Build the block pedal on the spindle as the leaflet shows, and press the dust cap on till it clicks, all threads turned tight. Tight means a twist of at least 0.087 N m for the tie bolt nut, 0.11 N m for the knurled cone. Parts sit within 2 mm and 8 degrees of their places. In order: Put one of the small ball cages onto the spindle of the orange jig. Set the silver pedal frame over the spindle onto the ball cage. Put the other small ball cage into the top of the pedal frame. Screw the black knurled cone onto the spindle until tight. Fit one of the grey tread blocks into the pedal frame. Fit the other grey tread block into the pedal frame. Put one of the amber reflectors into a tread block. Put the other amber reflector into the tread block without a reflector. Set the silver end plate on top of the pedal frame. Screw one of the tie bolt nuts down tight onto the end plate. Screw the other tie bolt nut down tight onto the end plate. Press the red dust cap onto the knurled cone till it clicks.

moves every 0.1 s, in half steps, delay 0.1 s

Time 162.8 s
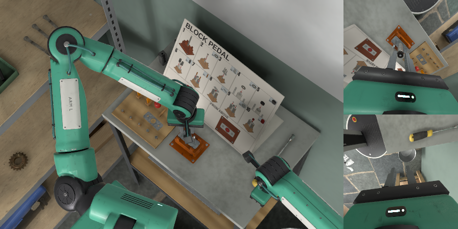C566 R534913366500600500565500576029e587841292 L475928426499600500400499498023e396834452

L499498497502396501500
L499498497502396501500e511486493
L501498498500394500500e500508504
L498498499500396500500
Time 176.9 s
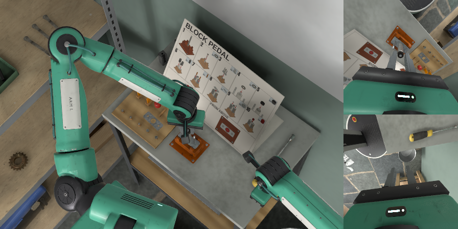C566 R534913366500600500565500576029e587841292 L475929426499600501400499509023e396835452

L499498497500396500500
L499500497500396500500e510486492
L498500499500396500500e502506501
L498498499500394500500e502502501
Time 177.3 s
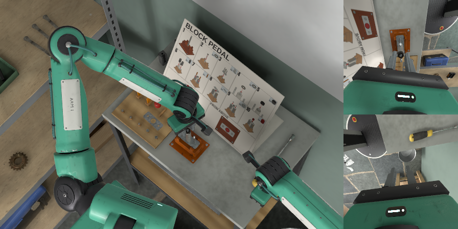C566 R534913366500600500565500576029e587841292 L476929426500600500424500435023e397830450

L498498499500394500500e503502502
L499498497502394501500e502506504
L498498499500394500500
L498498499500394500500e501504503
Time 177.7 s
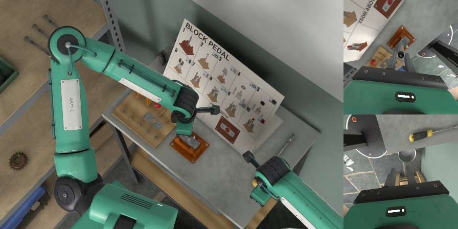C566 R534913366500600500565500576029e587841292 L475929426500600501495501400023e397831450

L499498497500396500500e502506504
L498500499500396500500e504498500
L498498499500394500500e502506504
L499498497500394500500
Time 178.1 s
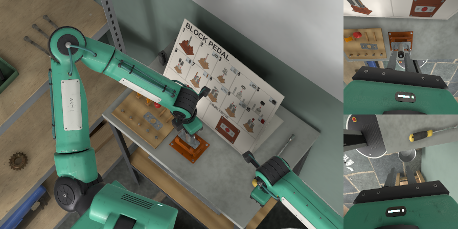C566 R534913366500600500565500576029e587841292 L475929426500600501568501427023e397830450

L499500497500394500500e501502503
L498498499500394500500e499510506
L498498499500396500500
L498498499501402498500e501506503
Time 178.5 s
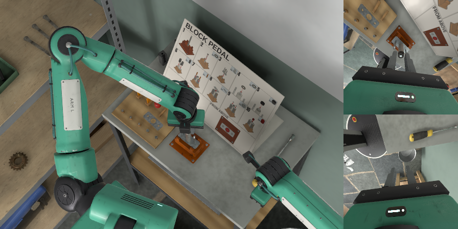C566 R534913366500600500565500576029e587841292 L475929426499600501600501499023e397831450

L499498497501440498500e494522510
L498500499500480500500
hold
L499498497500500500500
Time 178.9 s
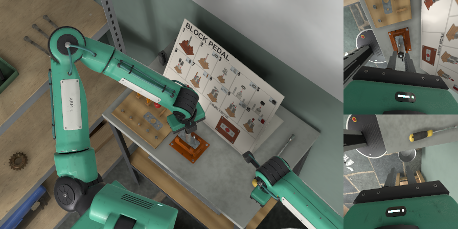C566 R534913366500600500565500576029e587841292 L475929426500600501589500545023e397832451

L499498497500500500477
hold
L498498499
hold
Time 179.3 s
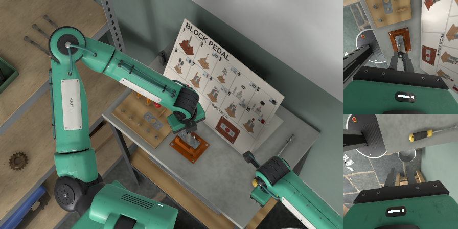C566 R534913366500600500565500576029e587841292 L476929426499600501589500545016e397832451

L498498499500508500500
L498498499500544500500
L498498499500584500500e494524513
L498498499500600500500
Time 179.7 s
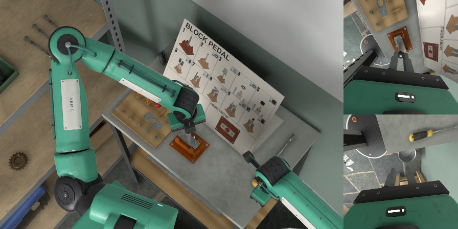C566 R534913366500600500565500576029e587841292 L476929426500600501597500522016e397833451

L498498499500604500500
L498498499500604500500e495524511
L498498499500604500500
L497498498500604500500
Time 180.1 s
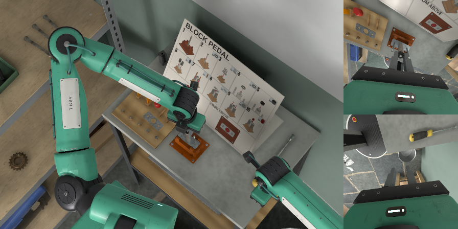C566 R534913366500600500565500576029e587841292 L476929426500600501584501447016e395838454

L497498498500606500500e495524511
L497498498500604500500
L497498498500604500500e502504501
L497498498500606500500e505492496
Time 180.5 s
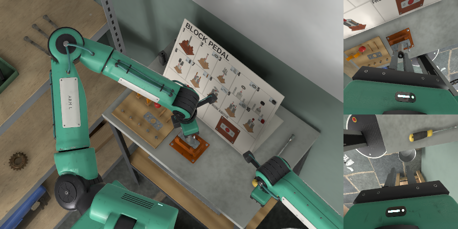C566 R534913366500600500565500576029e587841292 L476929426500600501521501402016e394842456

L496498500500606500500
L496498500500604500500
L496498500502604501500e504500500
L497498501502604501500e508492498
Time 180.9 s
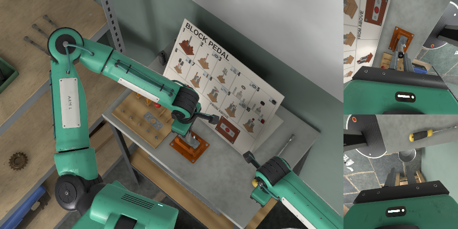C566 R534913366500600500565500576029e587841292 L476929426500600500444500417016e394842455

L497498501502604501500
L497498501500604500500
L497498501500606500500e502502501
L497498501500606500500e504492498
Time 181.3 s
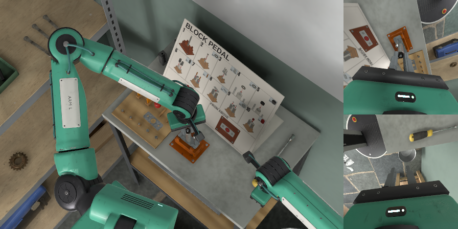C566 R534913366500600500565500576029e587841292 L476929426499600500402500482016e394842455

L497498501501604498500
L497498501501604498500
L498498499500602500500e504502500
L497498498502592501500e507490497
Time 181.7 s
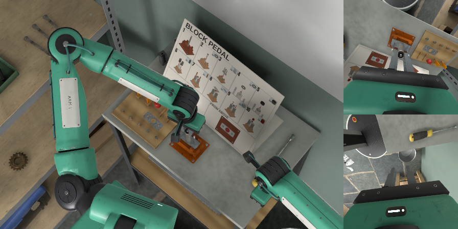C566 R534913366500600500565500576029e587841292 L476929426500600500418500558016e394842456

L497498498502582501500
L497498498500576500500
L496498500500574500500
L497498501500574500500
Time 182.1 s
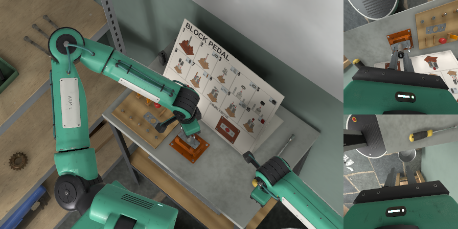C566 R534913366500600500565500576029e587841292 L476929426499600501467499594016e394842455

L497498501500568500500
L498498499500542500500
hold
hold
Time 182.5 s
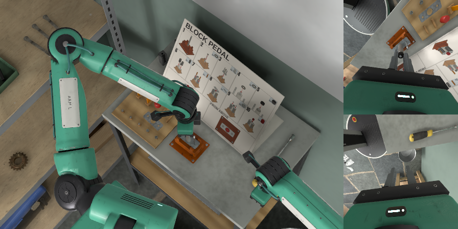C566 R534913366500600500565500576029e587841292 L475929426499600501505499600016e394843456

hold
L498498499500500500510
L498498499500500500507
hold
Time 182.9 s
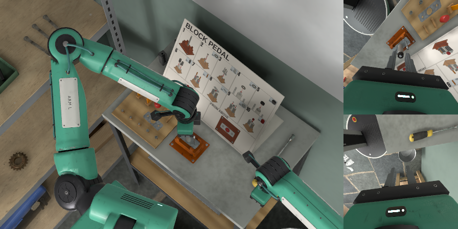C566 R534913366500600500565500576029e587841292 L475929426499600501506499600024e394843456

hold
L499492497
L499482497
L494472510500488500500e483498497
L483466532498464499500e463502496
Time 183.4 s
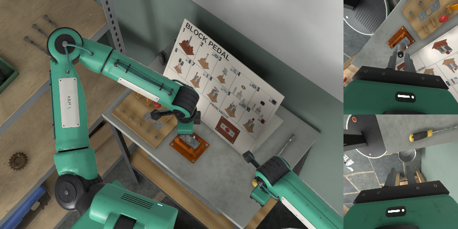C566 R534913366500600500565500576029e587841292 L475927426499600501506499600022e393842456

L474468554498438499518e445504495
L465480573497418498500e441488485
L459488583496408500500e441486481
L460486586496402500500
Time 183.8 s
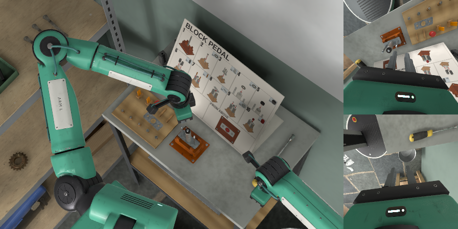C566 R534913366500600500565500576029e587841292 L470921437501600499463502593022e382842454

L460488586496404500500
L459488587495408501500
L461490588493418503500
L462492589496430502500
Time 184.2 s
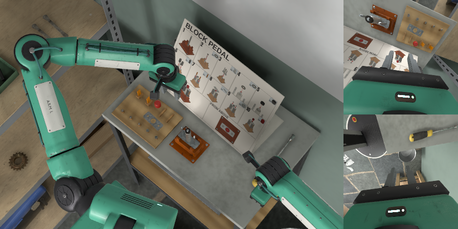C566 R534913366500600500565500576029e587841291 L462919457503600496410505544040e370842450

L465494593500444504500
L465494593502460504500
L466496594504474505500
L468498595504486505500
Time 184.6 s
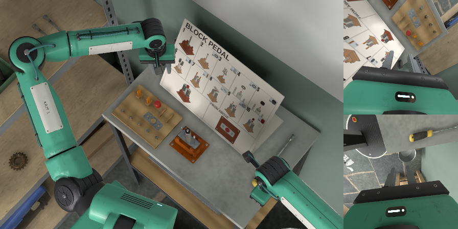C566 R534913366500600500565500576029e587841292 L454918477504600495400504502040e366844450

L472498596507494504500
L472500596507496504500
L480514584503482502500
L497538566497458498500
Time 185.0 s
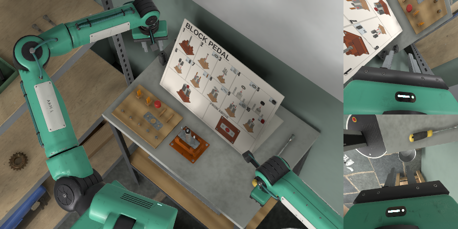C566 R534913366500600500565500576029e587841292 L447918499501600498400501493040e369845451

L513556541491444495500
L524562510489438495500e545512518
L526556492490448497500e539504512
L518546490492464498500
